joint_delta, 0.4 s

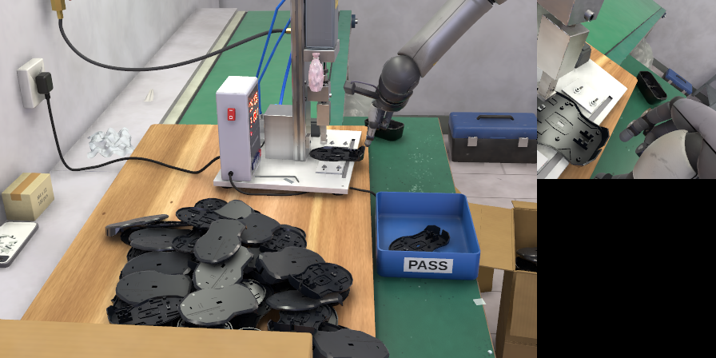R joints 134 29 4 95 90 52 -33, 534 -381 80, 27 -2 -96, -8 -100 0, 24, tips 12 14 104, 13 65 105, 5 37 62, -8 34 55. Torso joints 711. Camera 554 1032 670, 12 -89 -44, -99 -12 -3

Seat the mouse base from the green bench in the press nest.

R590468502661493537595499t500500500i500499500m499500499r500500500
